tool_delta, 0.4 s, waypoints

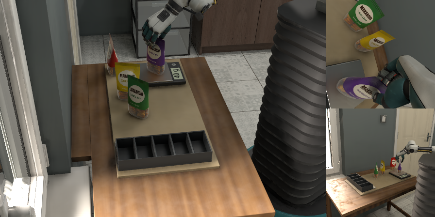R -11 827 1520, -23 94 24, -70 1 -71, 18, tips 15 30 124, 21 63 126, 4 63 125, -12 65 121, -28 66 109. Base. Camera 991, 1 60 80, 100 -2 0

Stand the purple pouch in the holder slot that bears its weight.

R500496500498489499485t500508500i500490500m500492500r500494500l500492500
